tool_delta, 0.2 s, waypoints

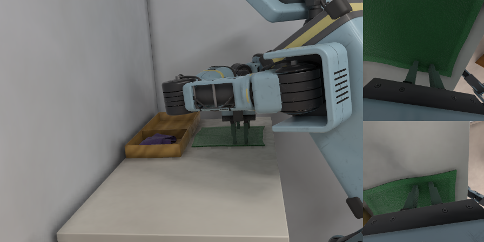R 209 410 1530, 1 100 0, 98 -1 -21, 27. L 170 407 1331, 1 100 1, 98 -1 -22, 28. Base. Camera 1206, -2 24 97, 100 8 0

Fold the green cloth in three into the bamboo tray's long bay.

R500501505500500500497 L500500504500500500499 B500500500
